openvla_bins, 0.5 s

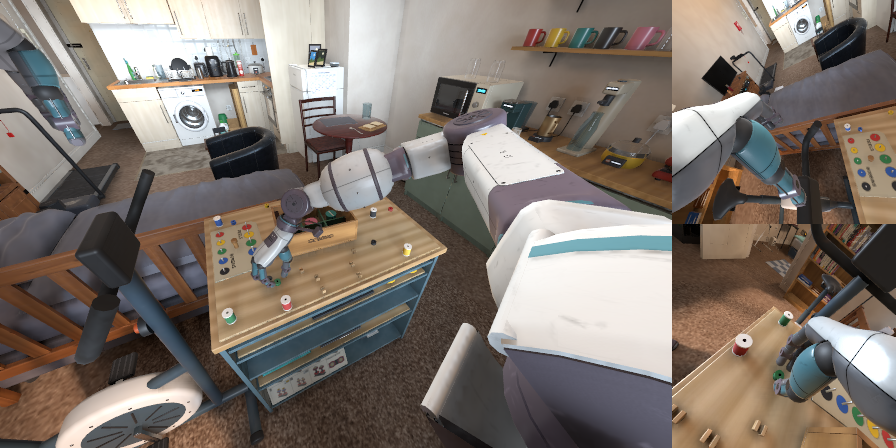R -185 163 700, 0 76 64, -82 37 -44, 25, tips 22 35 153, 34 80 155, 9 80 154. L -490 -179 411, 0 76 65, 73 44 -52, 119, tips 22 14 152, 30 -130 154, 6 -130 154. Camera 619, 0 -77 -64

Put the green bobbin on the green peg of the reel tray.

128 136 134 128 128 128 53 128 128 128 128 128 128 128 128 128 128 128 128 128 128 128 255 128 128 128 128 128 128 128 128 128
